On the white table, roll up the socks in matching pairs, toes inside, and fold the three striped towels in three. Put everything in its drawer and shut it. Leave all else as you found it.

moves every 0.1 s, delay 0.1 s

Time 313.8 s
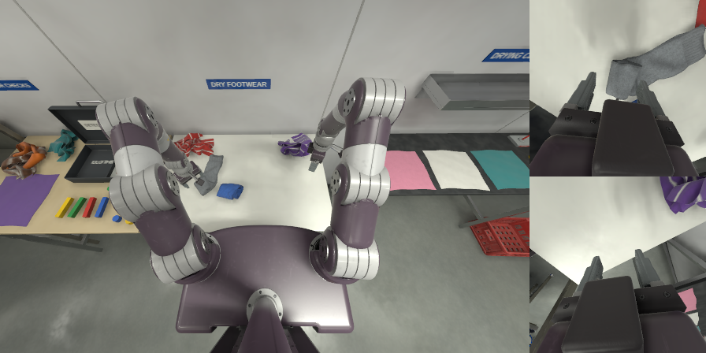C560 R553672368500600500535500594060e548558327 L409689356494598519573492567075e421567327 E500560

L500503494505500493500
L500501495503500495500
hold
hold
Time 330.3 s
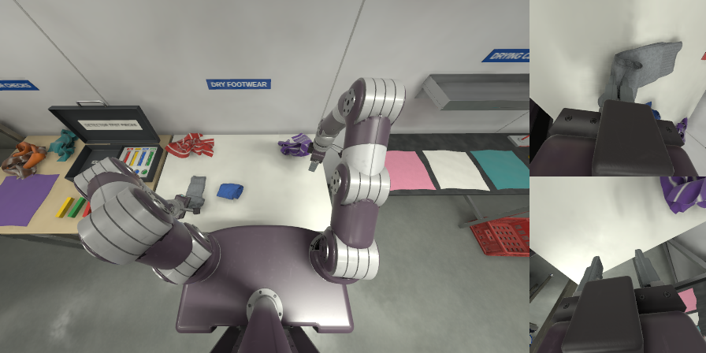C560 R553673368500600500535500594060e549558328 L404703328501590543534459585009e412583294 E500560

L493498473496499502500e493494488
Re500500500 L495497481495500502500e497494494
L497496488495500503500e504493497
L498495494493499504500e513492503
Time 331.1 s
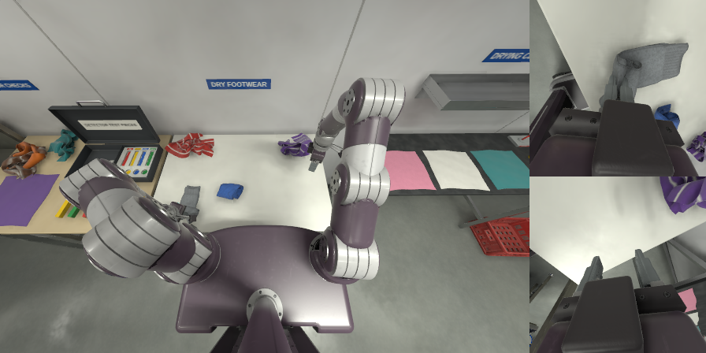C560 R553672368500600500535500594060e548558328 L401699318491597525534480592008e419576294 E500560

L501492503488498505500
L501493503487498505500e517499508
L501494504487498504500e509500516
L500496505486498504500e505500521
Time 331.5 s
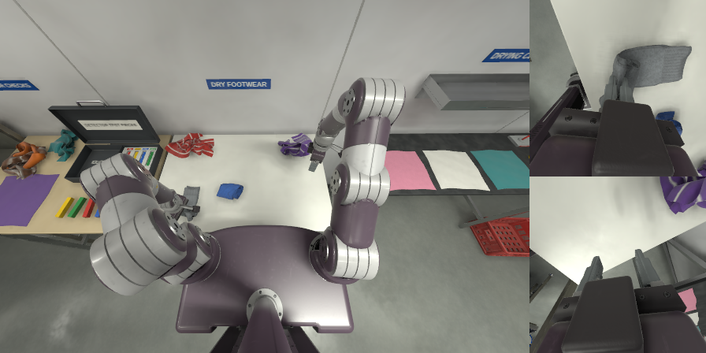C560 R553672368500600500535500594060e548558328 L401696320483598504532502595008e426575297 E500560

L501496506486498504500e504502525
Re500500500 L501497507487498505500e503503526
L501497507487498505500e504506525
L501498506486498504500
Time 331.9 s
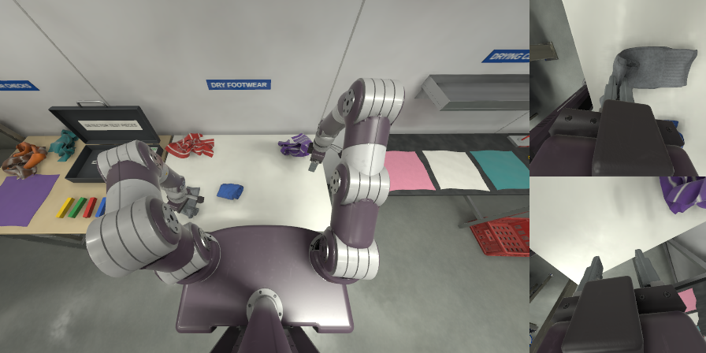C560 R553673368500600500535500594060e548558327 L402695322478597486529520594008e428576307 E500560

L501497506486498504500
L501499506487497504500
L501501506487497503500
L501501506487497503500
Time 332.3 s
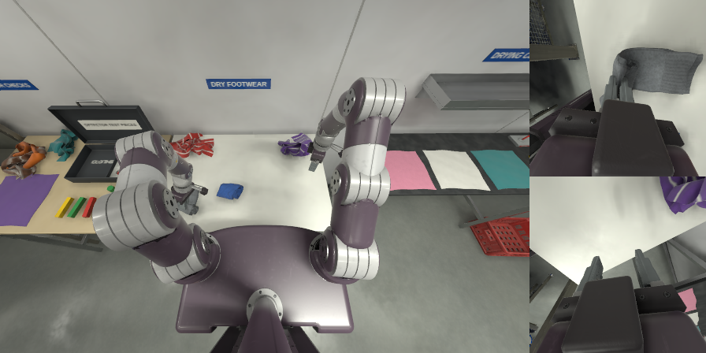C560 R553672368500600500535500594060e548558327 L402694325473590467523540589008e429581317 E500560

L501501506487497503500
L501502506487497503500
L501503506486497503500
L501504506487497503500
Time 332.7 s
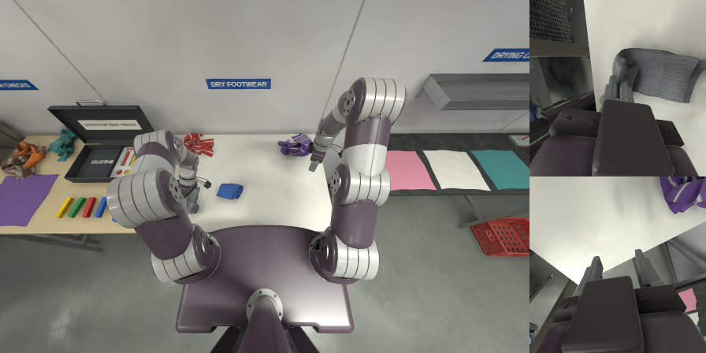C560 R553672368500600500535500594060e548557327 L403695328472581448518557580008e430591326 E500560

L501504506487496503500
L501505507486496502500
L501507507484496502500
L501509506484496502500
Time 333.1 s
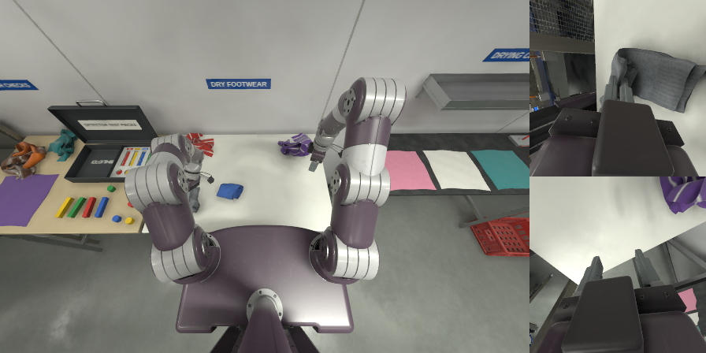C560 R553672367500600500535500594060e548557327 L403697332473567431511573567008e430605333 E500560

L501509505485496502500
L501506503490498501500
hold
hold
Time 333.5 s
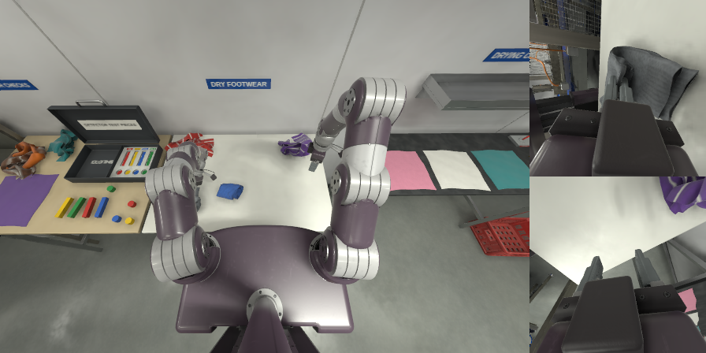C560 R553672367500600500535500594060e548557327 L404700334476553419507584553008e430619336 E500560

hold
hold
L500499500501500500505
L500498502502500500518
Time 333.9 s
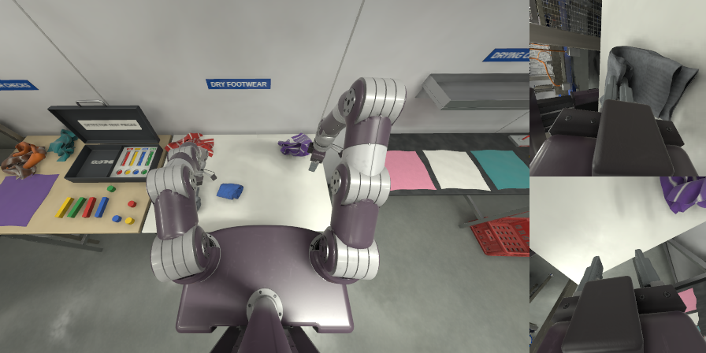C560 R553672367500600500535500594060e548557327 L404700334475553419507584553008e430618336 E500560

L501497503503500500500
L501495506503500500503
L503492512505500500500
L505489517507500499503
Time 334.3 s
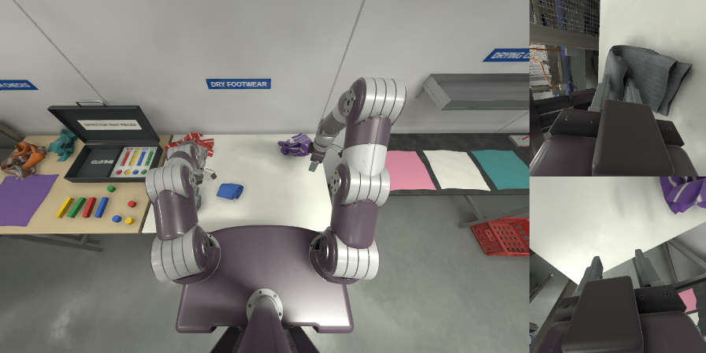C560 R553672367500600500535500594060e548557327 L404699337475557421507582557029e431616337 E500560

L506486518508500499500
L506485515509500499506
L503485508512500499500
L500486501515500498506
